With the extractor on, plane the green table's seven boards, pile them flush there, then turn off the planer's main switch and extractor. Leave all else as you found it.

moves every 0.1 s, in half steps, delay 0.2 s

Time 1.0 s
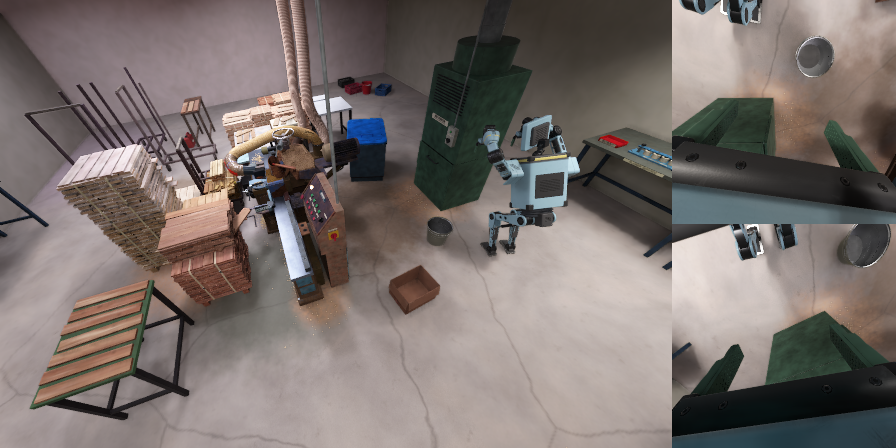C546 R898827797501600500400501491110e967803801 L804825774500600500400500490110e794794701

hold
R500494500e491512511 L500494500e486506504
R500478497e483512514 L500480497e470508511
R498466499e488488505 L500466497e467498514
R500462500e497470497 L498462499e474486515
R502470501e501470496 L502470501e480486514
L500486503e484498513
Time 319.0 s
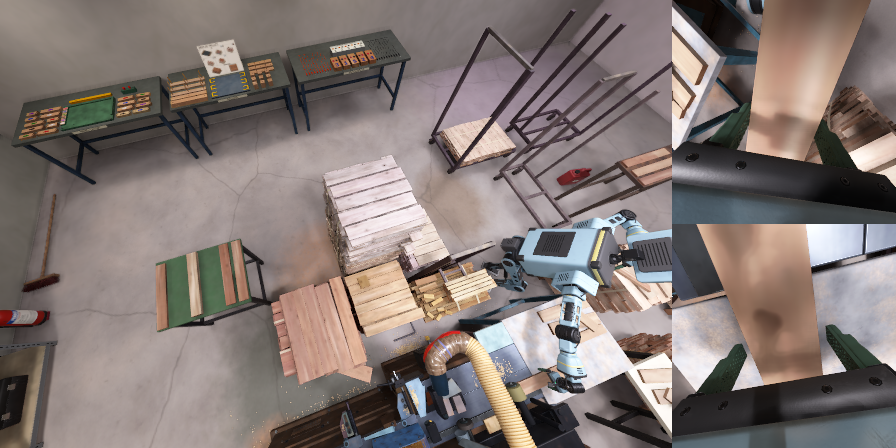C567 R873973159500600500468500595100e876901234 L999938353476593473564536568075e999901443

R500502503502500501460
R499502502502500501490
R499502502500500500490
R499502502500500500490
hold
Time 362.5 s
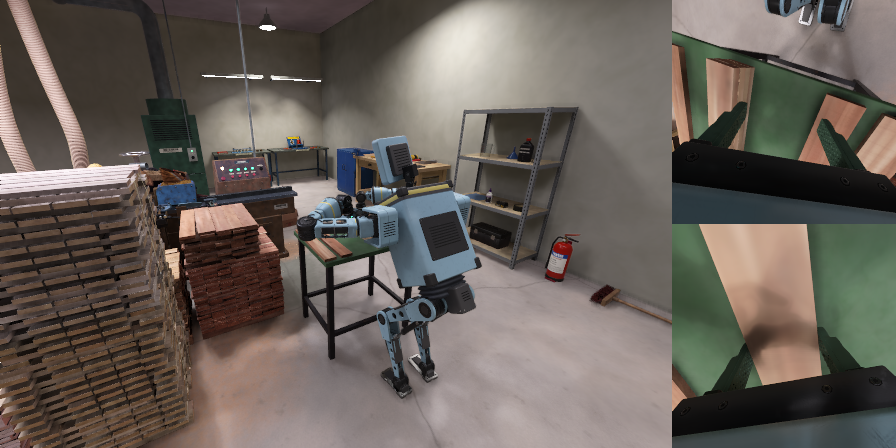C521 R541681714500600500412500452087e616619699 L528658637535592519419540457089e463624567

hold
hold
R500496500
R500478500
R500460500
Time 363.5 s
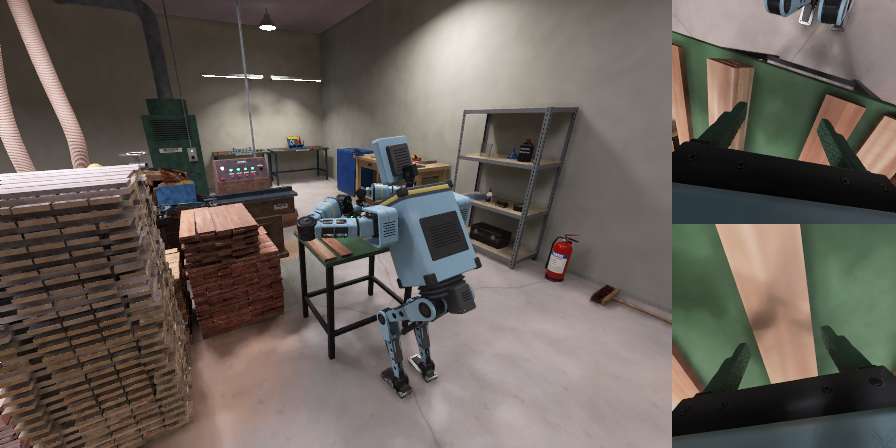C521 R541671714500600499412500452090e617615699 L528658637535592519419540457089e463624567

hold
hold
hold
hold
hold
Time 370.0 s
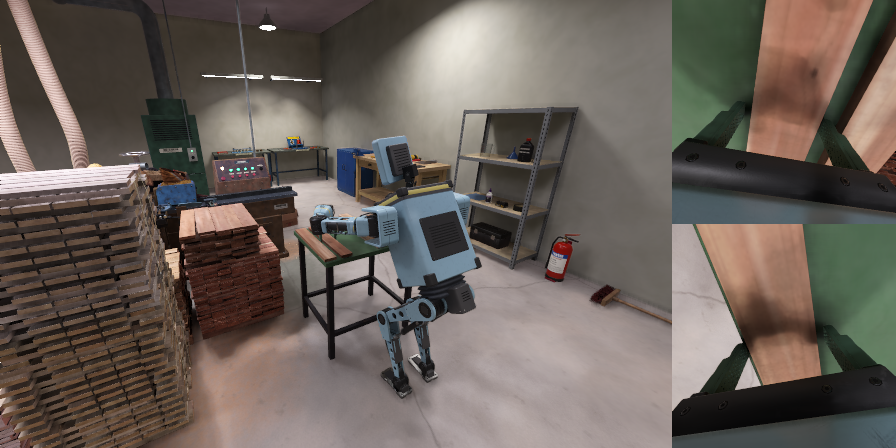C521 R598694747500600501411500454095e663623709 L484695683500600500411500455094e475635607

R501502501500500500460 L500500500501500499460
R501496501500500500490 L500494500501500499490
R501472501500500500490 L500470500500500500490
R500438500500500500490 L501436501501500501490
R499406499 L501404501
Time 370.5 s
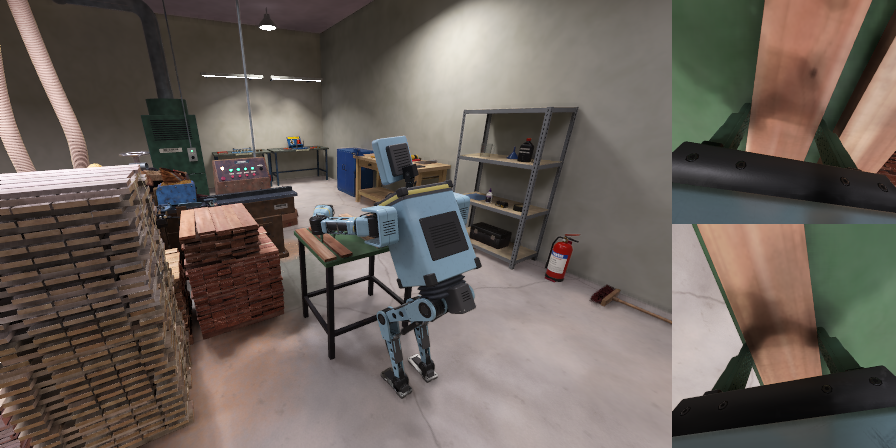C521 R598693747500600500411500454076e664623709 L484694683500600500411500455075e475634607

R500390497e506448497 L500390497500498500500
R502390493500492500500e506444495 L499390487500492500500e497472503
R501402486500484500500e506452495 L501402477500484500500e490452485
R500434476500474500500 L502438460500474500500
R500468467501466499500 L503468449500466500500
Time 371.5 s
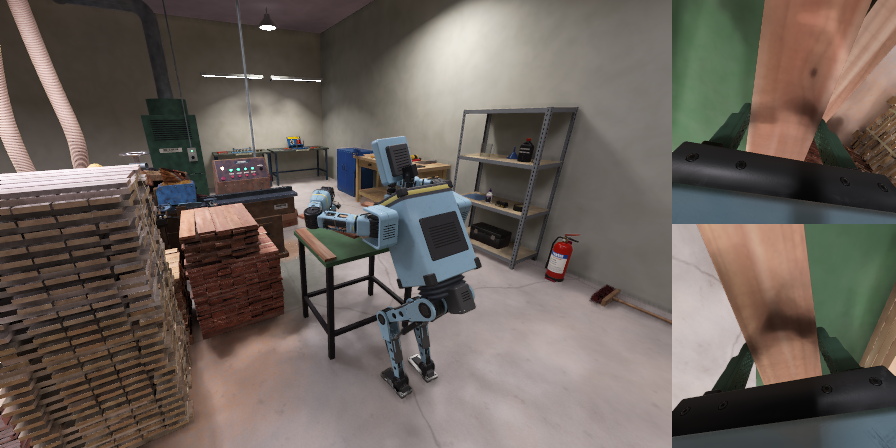C521 R598661738500600501434501425076e670609707 L484661668500600500434500425075e467621593

R501490465499462499500e510490496 L503490446499462499500
R501490465500464500500 L503488446499462499500
R501488465499464501500 L505488445500464500500
R502488463499462501500 L503488444500464500500
R502488463500462500500 L503488444499462499500
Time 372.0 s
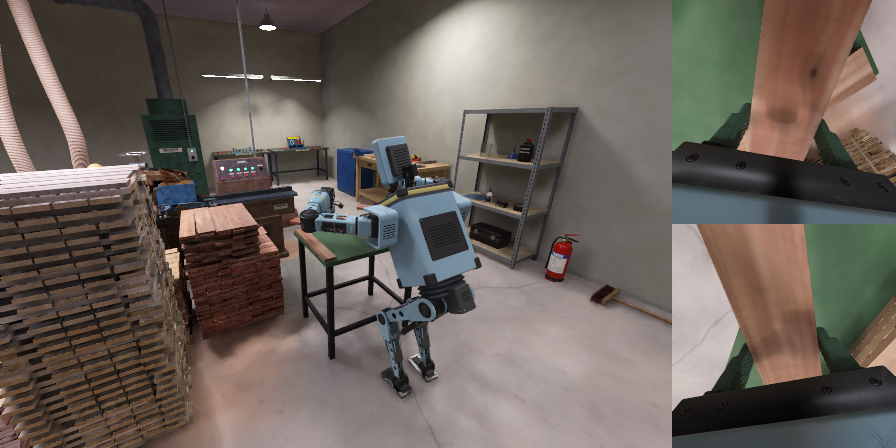C521 R598659728500600501464501407076e673607707 L486659654500600500465500406075e464621580

R501490465500464497500 L503488446499462499500
R501488465499464499500 L503488446500462500500
R501488465500462500500e506494497 L503488446500462500500
R502488466500462500500e503490497 L505488445500464500500
R501490465500464500500e503490497 L505488445500464500500
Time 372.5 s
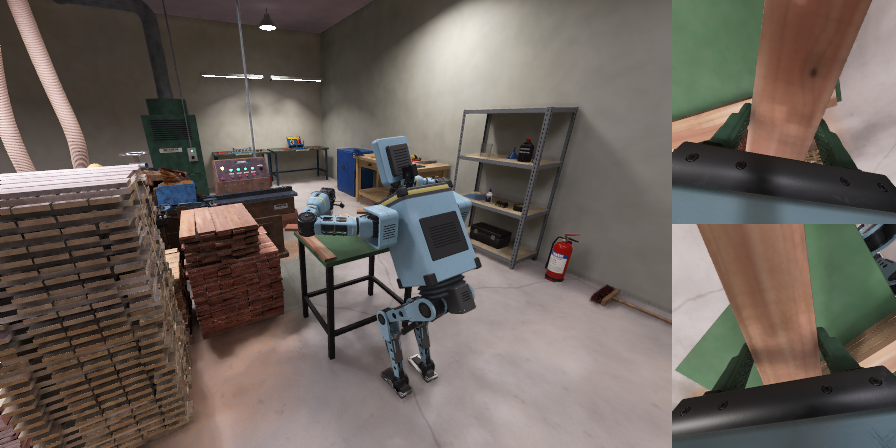C521 R599656718500600500500500400076e675607706 L486656639500600501501501400075e463620566

R501490465499464499500 L502488445499462501500
R502490463499464499500 L502490445497462500500
R502488466500464500500 L504490448499464499500
R502490472499470501500 L504490456500472500500
R501492480499480501500 L503492468500480500500
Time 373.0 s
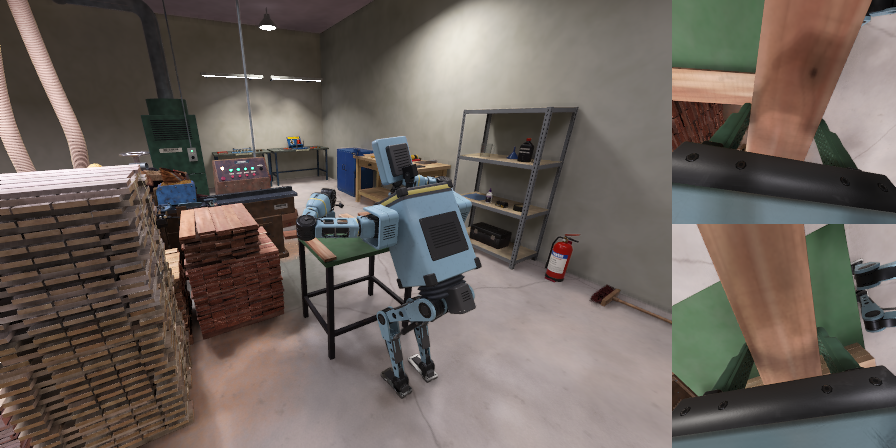C521 R599653709500600501535500406076e675605706 L487653624500600500536500407075e464619552

R501496489500490500500 L501496483500488500500
R500498497
hold
hold
hold
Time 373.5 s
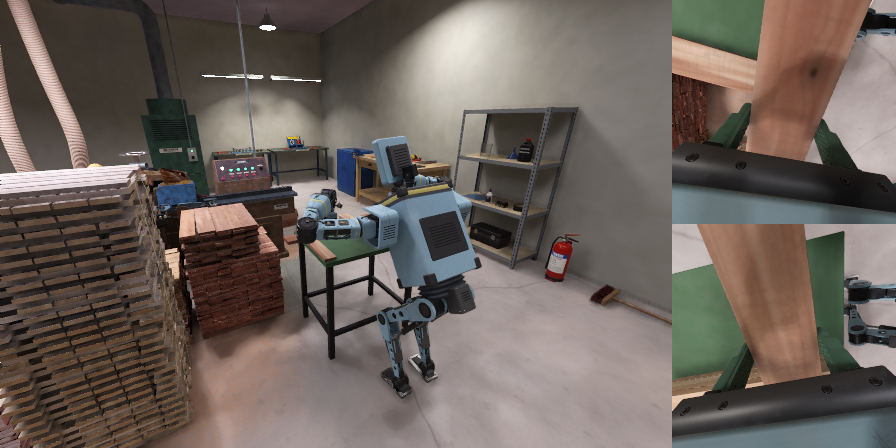C521 R599652705500600501547500412076e676606706 L488652618500600500549500413075e465619548

hold
hold
hold
hold
B497498500
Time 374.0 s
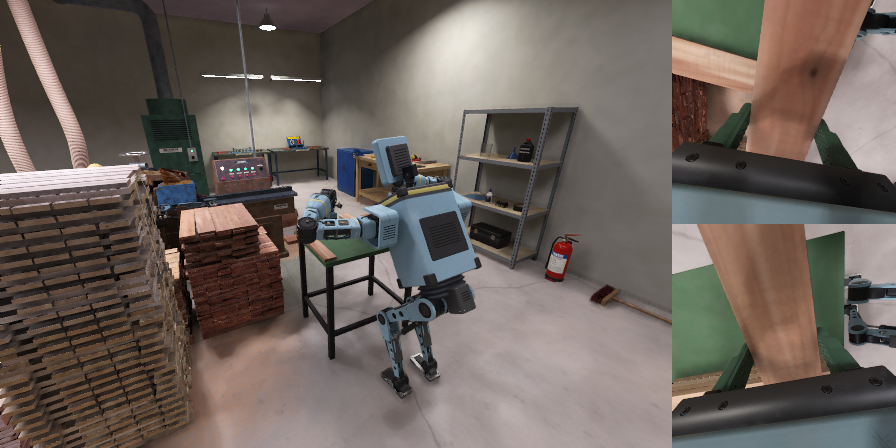C521 R599653705500600500547500412076e675606706 L488652618500600500548500413075e465619548

B492494500
B486488499
B480483499
B475478499
B470475499
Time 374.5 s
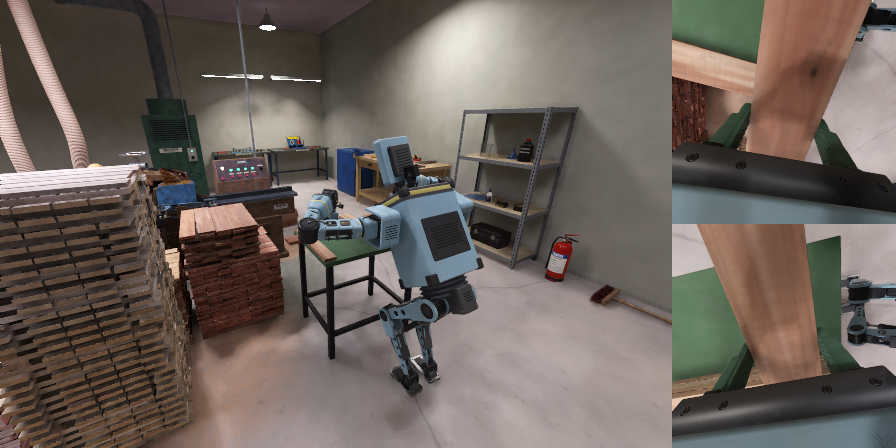C521 R604653703500600500547500412076e682606703 L492653617500600500548500412075e471619546

B466471499
B463468499
B460466499
B458464499
B457463499
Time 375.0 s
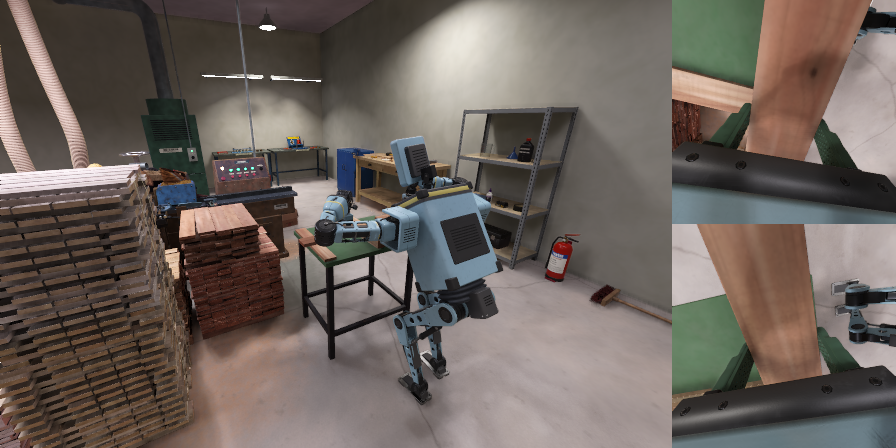C521 R626653695500600500547500412076e706606694 L514653609500600500548500412075e494619537

B456463499
B457464498
B459465498
B461466499
B463469499
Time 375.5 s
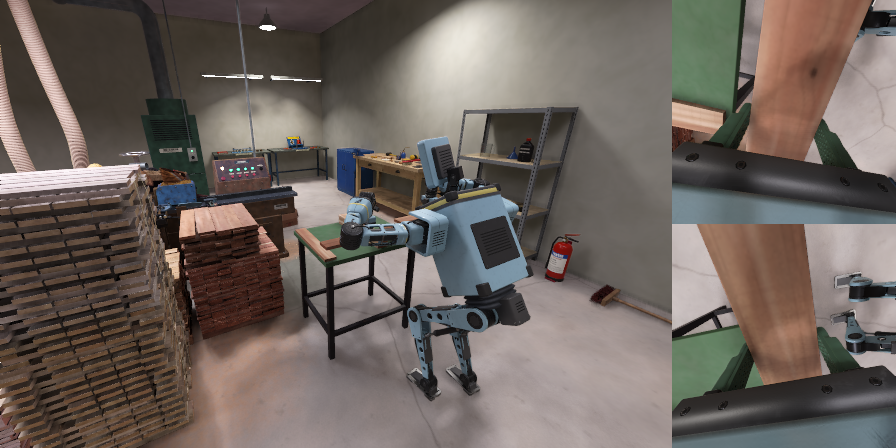C521 R656652684500600501546501411076e735606682 L543652598500600500547500412075e522619527

B467472499
B471476499
B477480500
B483485500
B488490499
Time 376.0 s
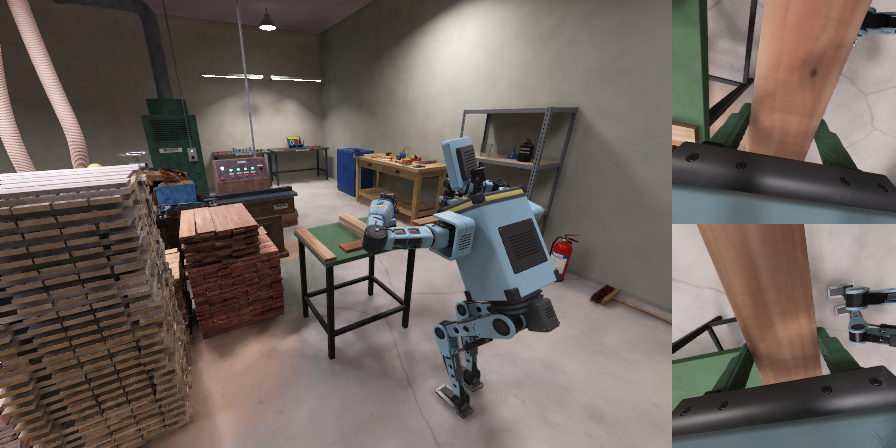C521 R678652675500600501546501411076e756606674 L566652590499600500547501412075e543619519

B494495499
hold
hold
hold
hold
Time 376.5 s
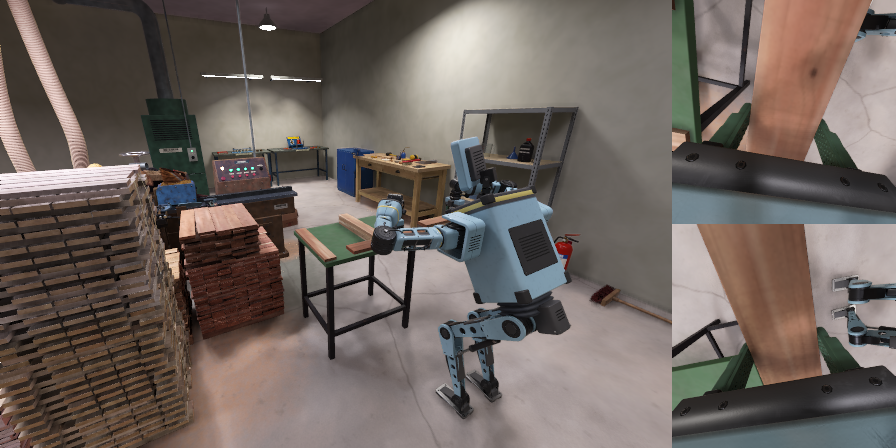C521 R684652673500600501546501411076e760606672 L571652588500600500547500412075e547619518

hold
hold
hold
hold
hold
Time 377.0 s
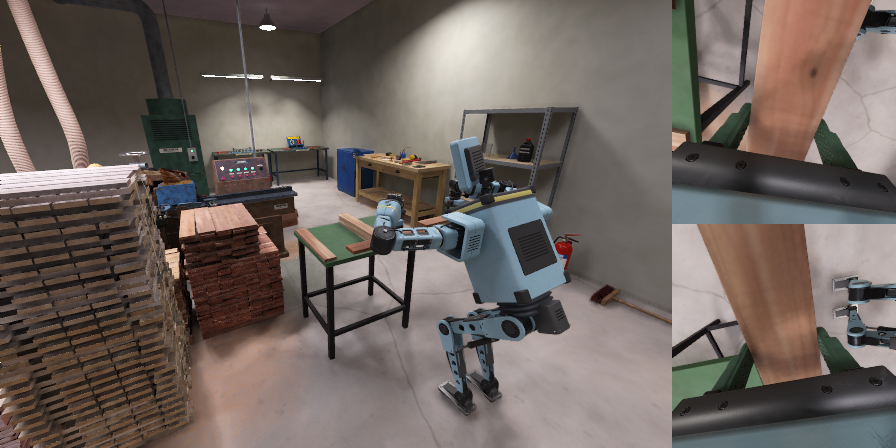C521 R683653673500600500546500411076e760606672 L571652588500600500547500412075e547619518

B503498498
B507495494
B513490489
B518485484
B523481479
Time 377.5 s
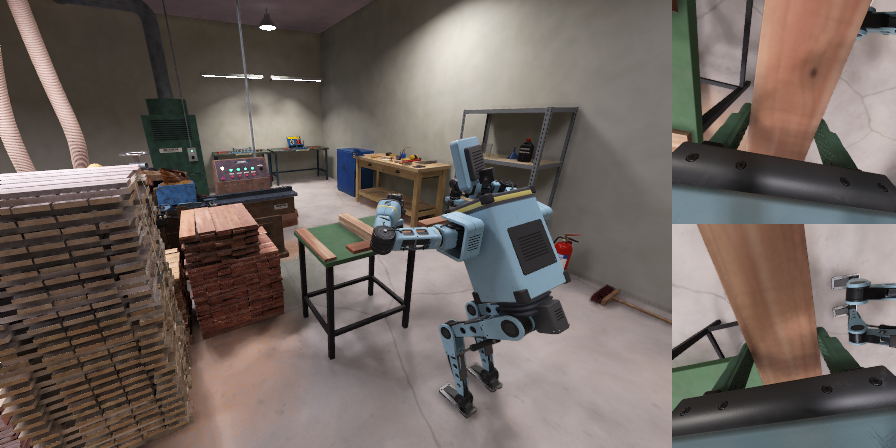C521 R685652675500600501545501411076e763605675 L571652591500600500546501411075e547619524

B528477475
B532473472
B536470469
B539467465
B542465462
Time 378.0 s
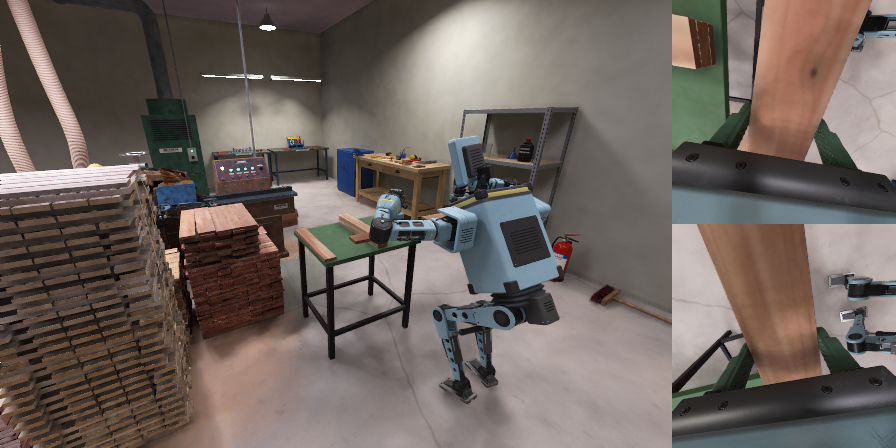C521 R701652694500600501537501407076e779606687 L580652620500600500538500407075e550619558

B543463461
B545461459
B546460458
B547460458
B547460458
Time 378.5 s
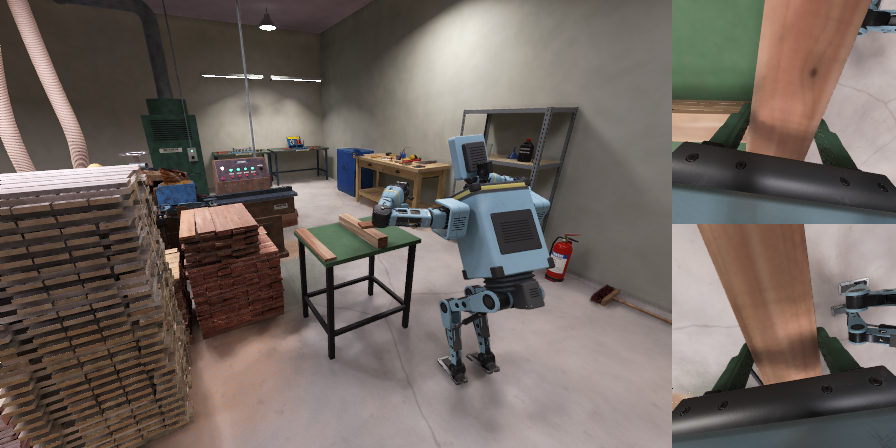C521 R730652721500600501523501403076e808606703 L600652666500600500524500403075e562619609

B545461459
B543463461
B541465463
B539467465
B536470468
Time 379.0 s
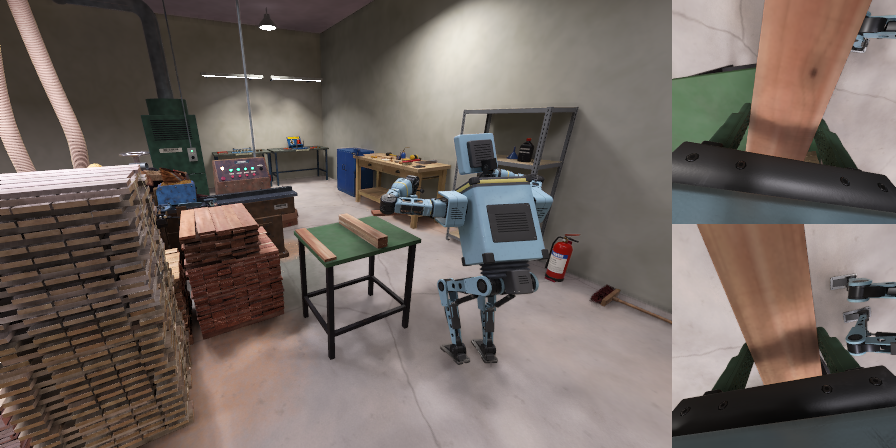C521 R765653744500600500507500400076e838606715 L628652710500600500509500400075e581619659

B532473471
B528477475
B524481479
B519485484
B513489488
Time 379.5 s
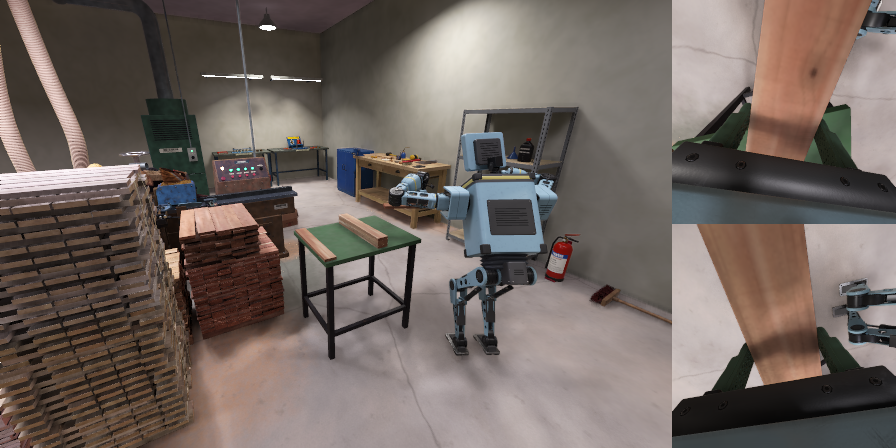C521 R792653758500600500496500400076e860606720 L653652739500600500498500400075e598619691

B507494493
hold
hold
hold
hold
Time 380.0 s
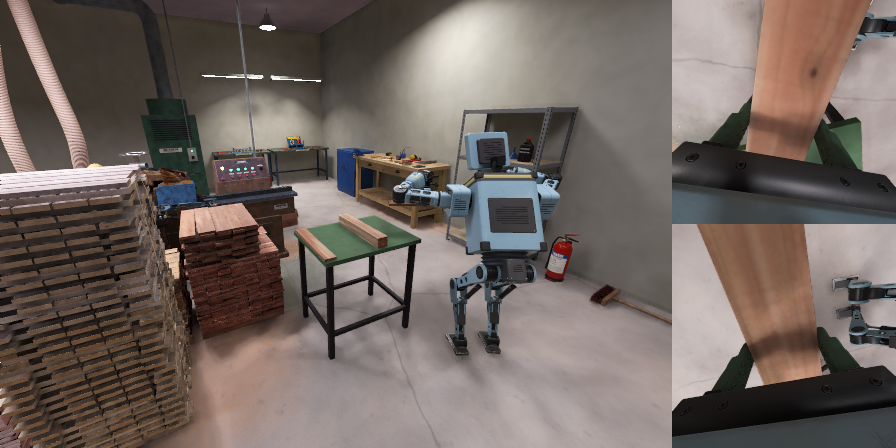C521 R800653761500600500493500400076e865606720 L660652746500600500495500400075e603619698

hold
hold
hold
hold
hold
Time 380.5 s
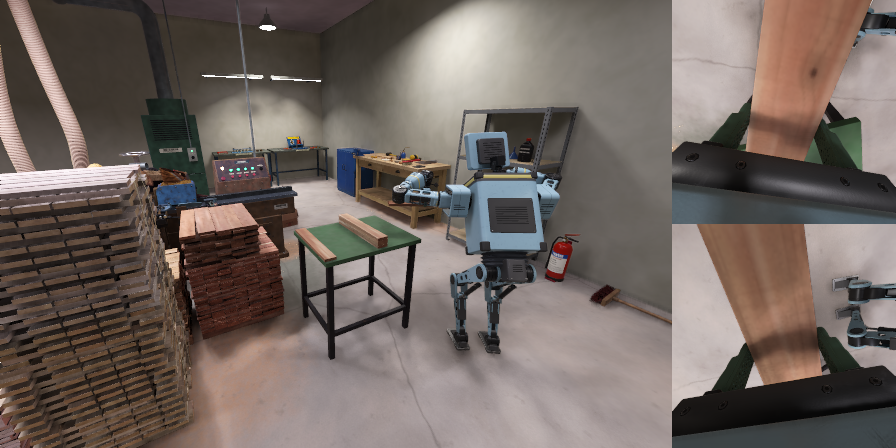C521 R800653760500600500493500400076e865606721 L659652746500600500495500400075e603619698

hold
B502500502
B506499504
B510498506
B514498508
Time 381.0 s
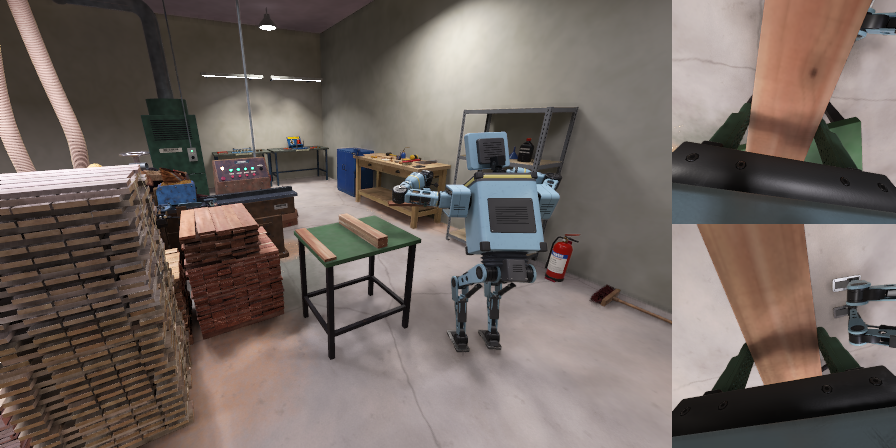C521 R799652761500600501494501400076e865606722 L659652746500600501495501400075e603619698

B517498510
B521497512
B524496515
B527496517
B531496518
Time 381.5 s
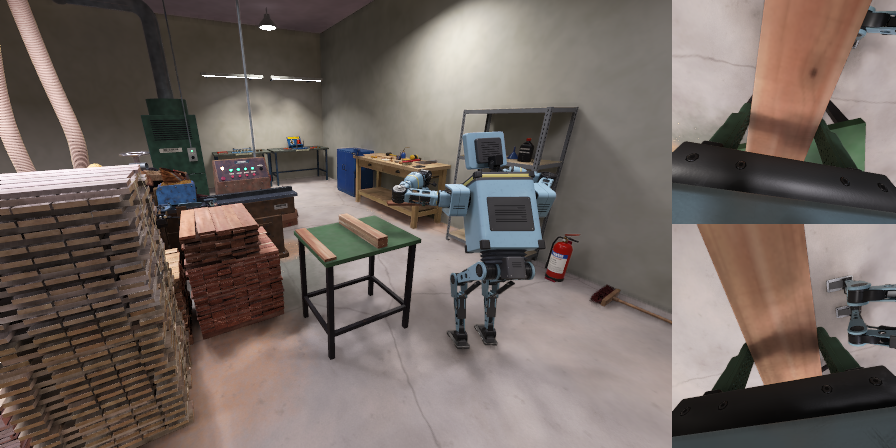C521 R797652772500600501497501400076e864606737 L657652752500600501499501400075e603619702

B534495520
B537495522
B540495524
B543494526
B546494528
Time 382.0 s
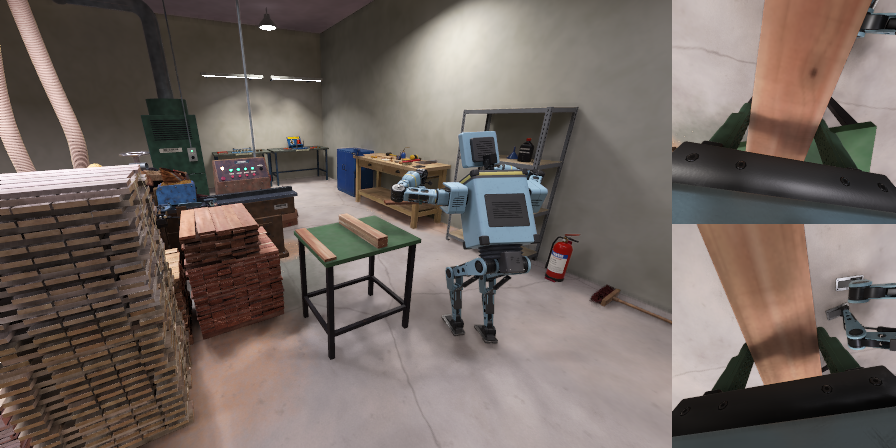C521 R791652794500600501505501400076e859606765 L653652763500600500506500400075e602619710

B549493529
B552493531
B554493533
B557493534
B559492535
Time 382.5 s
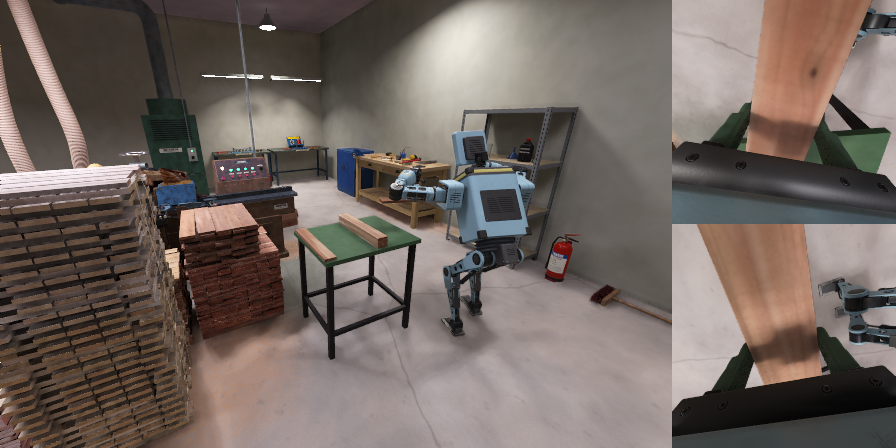C521 R779652824500600501516501401076e850606804 L645652778500600500517501401075e600619720

B561492536
B563492538
B566492539
B567492540
B569492541
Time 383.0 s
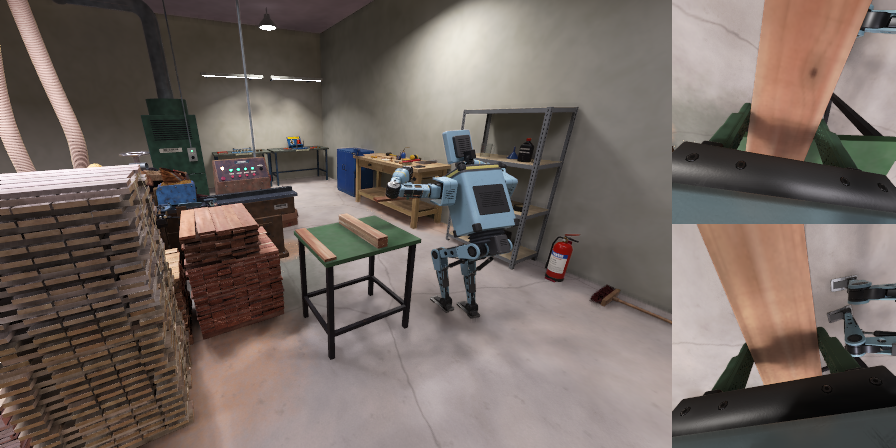C521 R759652860500600501529501404076e832606851 L633652796500600500531501405075e596619733

B570492542
B572491543
B573491544
B573491544
B574491544
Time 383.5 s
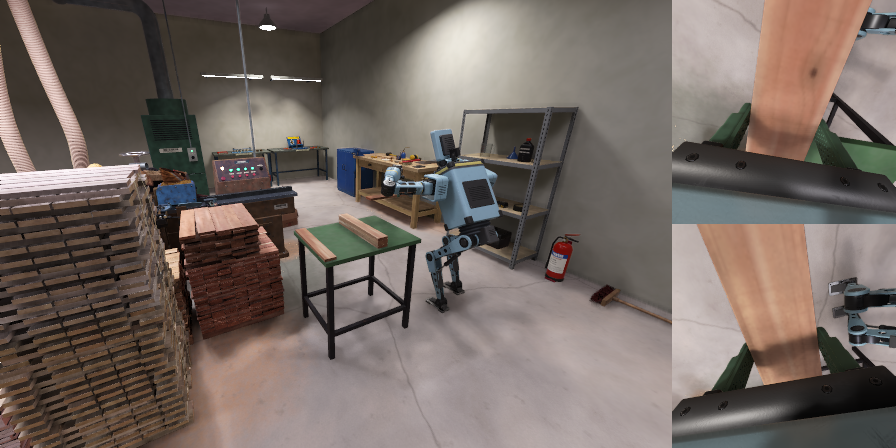C521 R730652898500600501544500410076e803605901 L616652815500600500545501411075e590619747

B575491545
B576491546
B577491546
B577491546
B576491545
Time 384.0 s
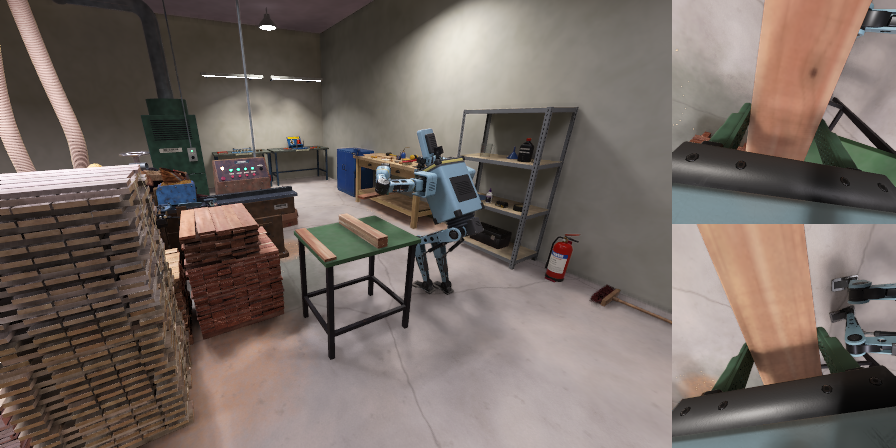C521 R694652933500600500559500419076e765605948 L595652832499600500560501420075e580619760

B576491545
B576491546
B576492546
B575492545
B574491544
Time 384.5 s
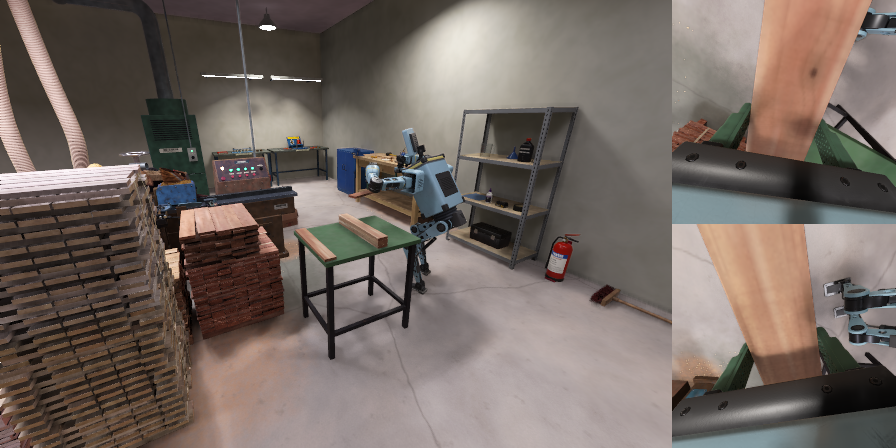C521 R651652961500600500572500430076e718605988 L571652845499600500573500431075e569619771

B573491543
B572491543
B571491543
B569492542
B568492540
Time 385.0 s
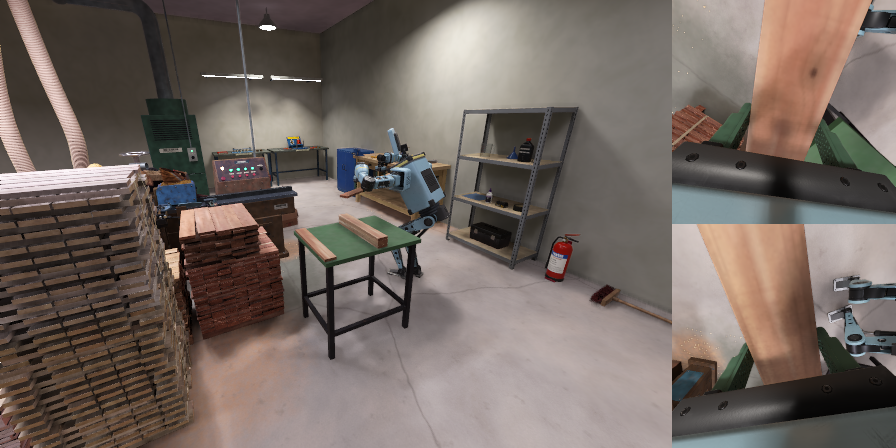C521 R605653981500600500582500443076e668606999 L546652853499600500583500444075e556619781

B566492539
B564492538
B561492537
B560492536
B557493534
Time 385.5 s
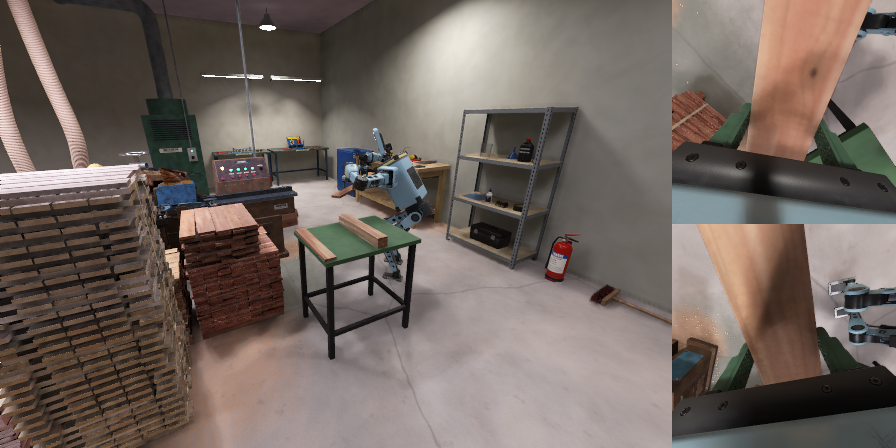C521 R562653993500600500590500456076e619606999 L522652857500600500590500457075e543619787

B555493533
B553493532
B550493530
B547494528
B544494526
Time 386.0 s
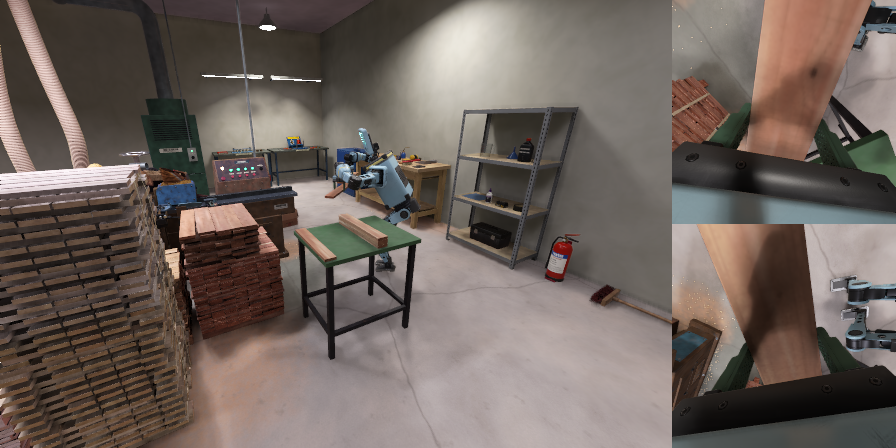C521 R524653997500600500595500467076e576605999 L502652858500600500595500469075e532619791

B541494525
B539494523
B535495521
B532496519
B528496517
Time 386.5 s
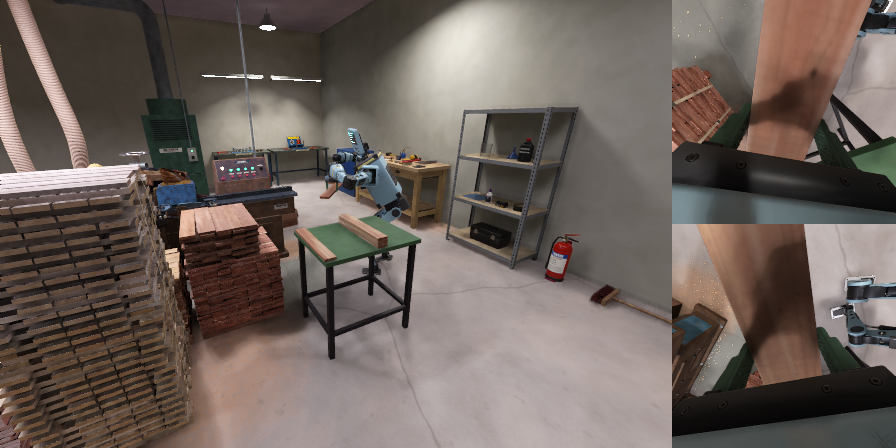C521 R496653997500600500597500476076e544606999 L487652857500600500598500478075e524619793

B525496515
B522497513
B519497511
B515498509
B511498507
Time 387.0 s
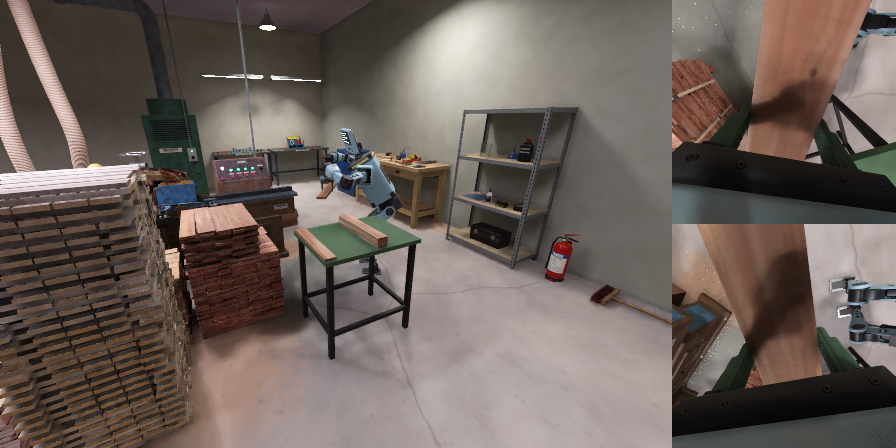C521 R479653996500600500598500482076e524606999 L478652855500600500599500484075e518619793

B508499505
hold
hold
hold
hold
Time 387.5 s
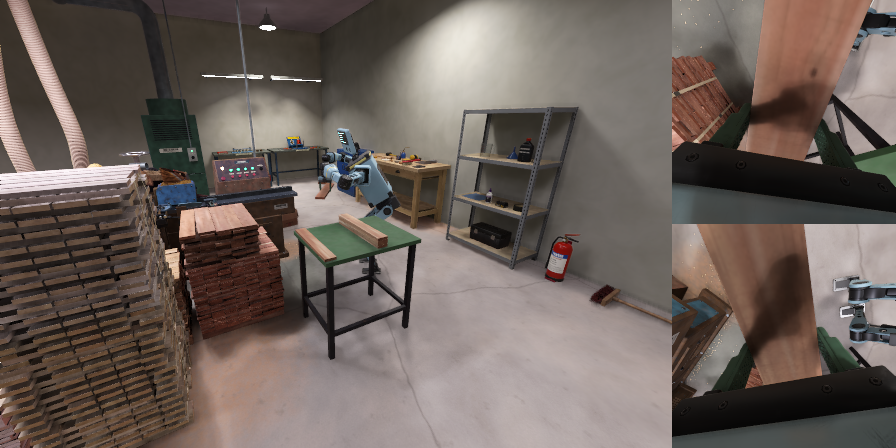C521 R473653995500600500599500484076e519606999 L474652854500600500599500486075e517619793

hold
hold
hold
hold
hold
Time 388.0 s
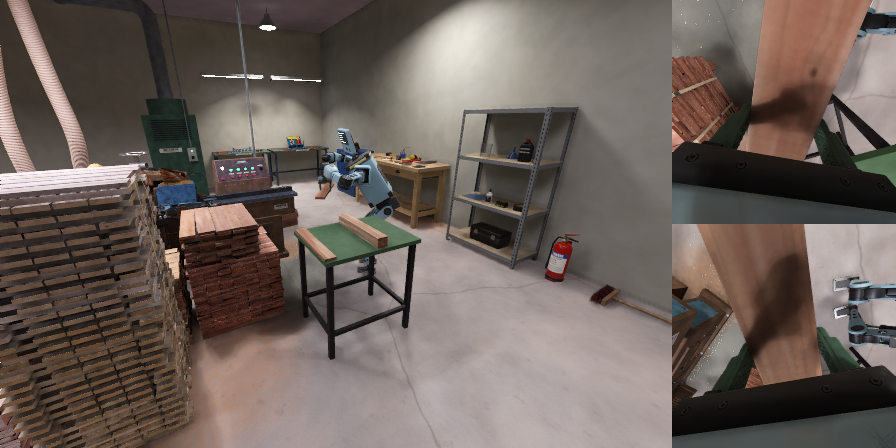C521 R473653995500600500599500484076e519606999 L475652854500600500599500485075e517619793

hold
hold
hold
B501501499
B504503496
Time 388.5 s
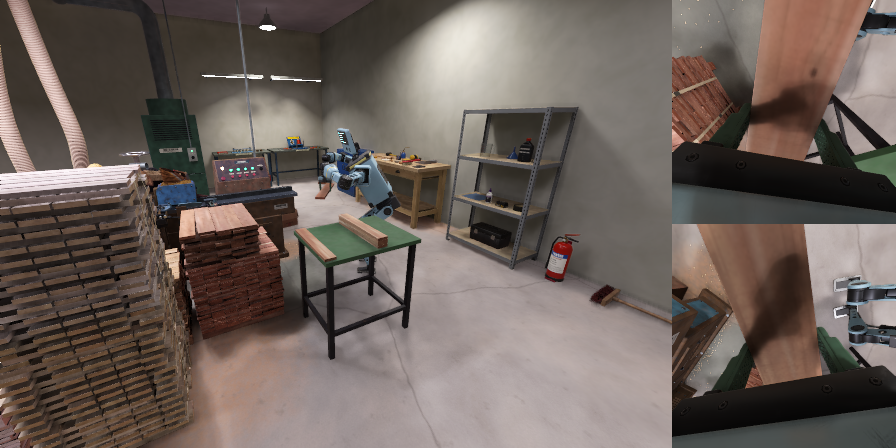C521 R473653995500600500599500484076e519606999 L475652854500600500599500485075e517619793

B508506493
B512509490
B516512487
B520515483
B524517480
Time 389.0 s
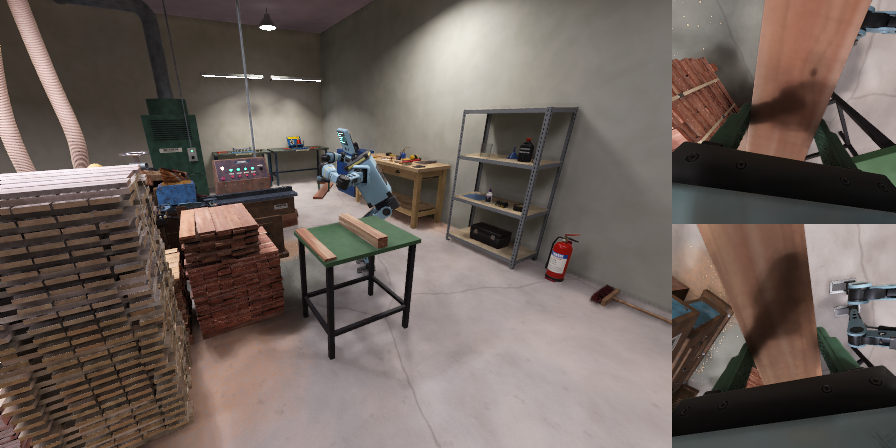C521 R471652996499600500598501482076e517606999 L469652855499600500599500483075e508619793

B527519478
B529522475
B532524472
B536526470
B539528468
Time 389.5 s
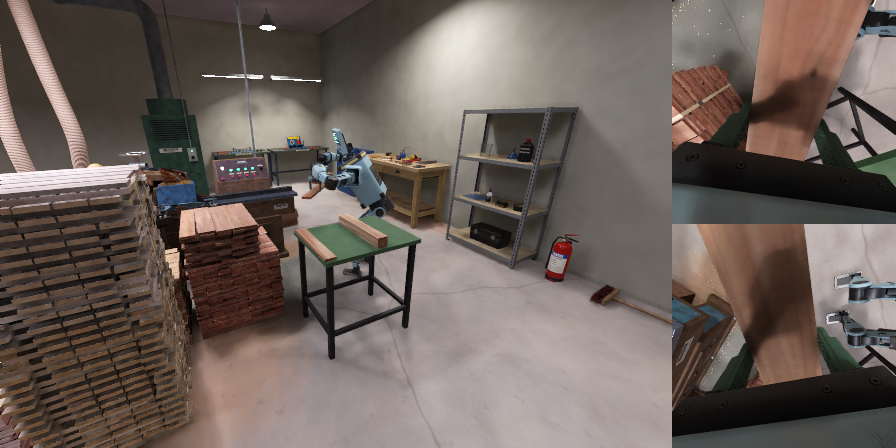C521 R461653997500600500596501474076e512606999 L448652857500600500597500475075e480619791

B542530465
B544531464
B546532462
B547534460
B549535458
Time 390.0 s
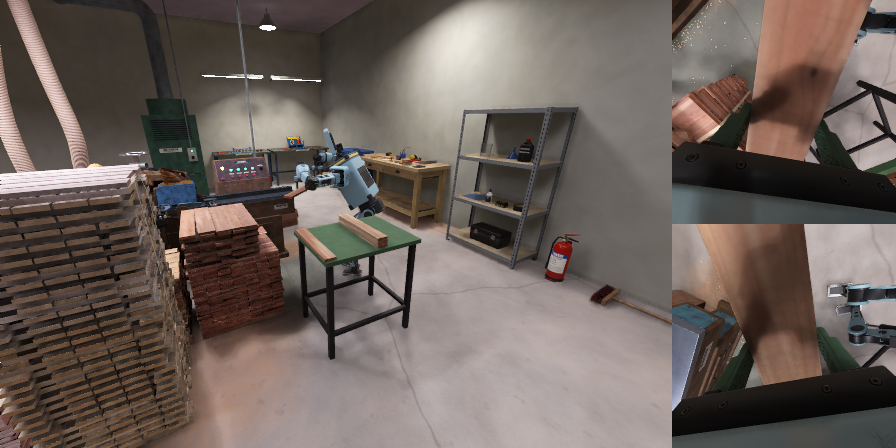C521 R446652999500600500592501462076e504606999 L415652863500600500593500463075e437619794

B551536458
B552536457
B553537456
B554538455
B554538455
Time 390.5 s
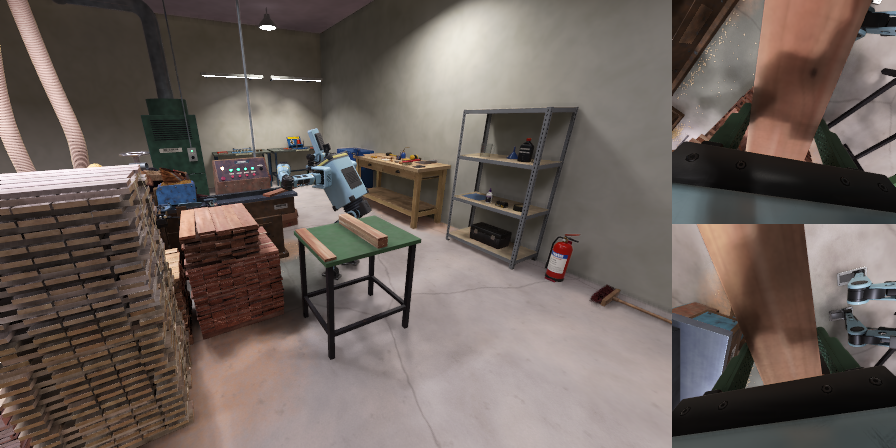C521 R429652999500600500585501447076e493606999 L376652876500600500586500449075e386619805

B554538455
B554537456
B553537456
B552537457
B551536457
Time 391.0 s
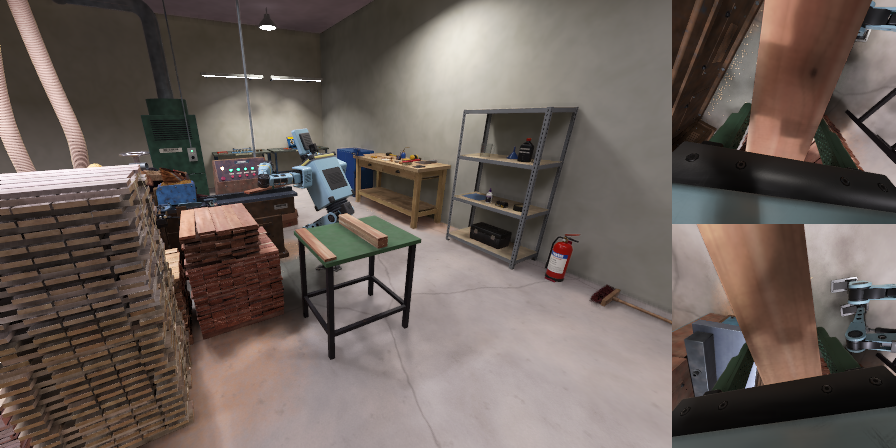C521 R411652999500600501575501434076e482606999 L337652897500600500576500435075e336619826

B550535458
B548534460
B547533461
B544532463
B541530465
